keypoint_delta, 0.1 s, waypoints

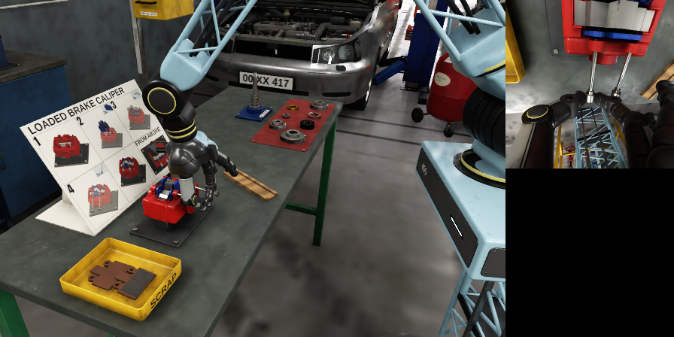R -101 507 766, 20 97 12, 34 -19 92, 9, tips 0 -17 175, 30 108 169, 0 15 178, -30 107 171. Base. Camera 620, 1 48 87, 100 -2 0

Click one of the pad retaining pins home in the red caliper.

R490496528487499471482509455t500520491i500489506m500467483r500492505 B500500500
